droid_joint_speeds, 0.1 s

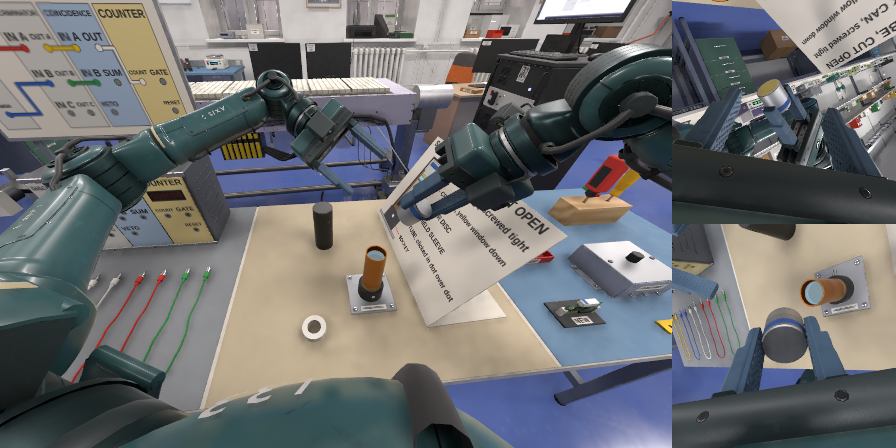R joints 89 37 -65 114 -82 75 -117, 413 -10 295, 14 59 -79, 32 -79 -53, 37. L joints 87 47 -72 88 -38 75 -103, 465 91 313, -21 -86 -47, 67 -48 57, 75. Torso joints 407. Base. Head 18 41. Camera 110 26 501, 72 23 -66, 31 -95 0

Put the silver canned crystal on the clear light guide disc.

[0.33, -0.92, -0.61, -0.82, -0.02, 0.79, 0.10, 0.74, 0.61, -0.15, -0.67, -0.43, -0.73, 0.59, 0.08, 0.31, -0.015, 0.000, 0.000, 0.00, 0.00, 0.00]
